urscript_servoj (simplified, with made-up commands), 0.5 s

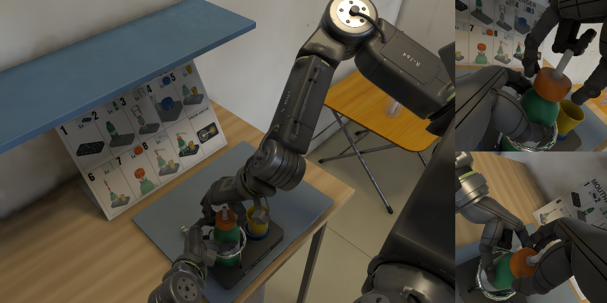R joints 114 5 -111 117 64 -66 102, 409 94 180, 0 -2 -100, 94 33 -1, 46, tips 12 7 105, 20 66 106, 4 66 106, -8 34 50, -18 33 45. L joints 40 68 -66 121 112 -19 19, 410 96 127, -26 -84 -48, -95 30 -1, 48, tips 15 -9 104, 21 -70 105, 7 -70 105, -9 -36 47, -18 -35 43. Torso joints 706. Base. Camera 121 422 800, 46 -55 -70, -78 -62 -3
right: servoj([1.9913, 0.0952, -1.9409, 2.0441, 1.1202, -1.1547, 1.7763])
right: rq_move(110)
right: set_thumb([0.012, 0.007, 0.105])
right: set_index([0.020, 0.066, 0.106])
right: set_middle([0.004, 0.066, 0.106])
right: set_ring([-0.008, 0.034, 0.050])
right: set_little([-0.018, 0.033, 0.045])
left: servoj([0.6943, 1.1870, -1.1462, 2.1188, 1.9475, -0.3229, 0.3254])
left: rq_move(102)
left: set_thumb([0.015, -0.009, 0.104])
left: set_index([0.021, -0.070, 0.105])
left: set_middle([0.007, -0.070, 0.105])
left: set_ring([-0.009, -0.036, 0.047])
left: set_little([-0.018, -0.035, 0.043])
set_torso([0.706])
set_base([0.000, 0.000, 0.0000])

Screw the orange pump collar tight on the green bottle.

right: servoj([1.9173, 0.2984, -1.9607, 1.9141, 1.6822, -0.5788, 0.1856])
right: set_thumb([0.012, 0.011, 0.105])
right: set_index([0.020, 0.070, 0.106])
right: set_middle([0.005, 0.067, 0.105])
right: set_ring([-0.009, 0.034, 0.054])
right: set_little([-0.018, 0.033, 0.049])
left: servoj([0.6960, 1.1848, -1.1512, 2.1135, 1.9434, -0.3276, 0.3310])
left: rq_move(150)
left: set_thumb([0.017, -0.043, 0.095])
left: set_index([0.019, -0.053, 0.102])
left: set_middle([0.005, -0.052, 0.100])
set_base([0.000, 0.000, -0.0004])
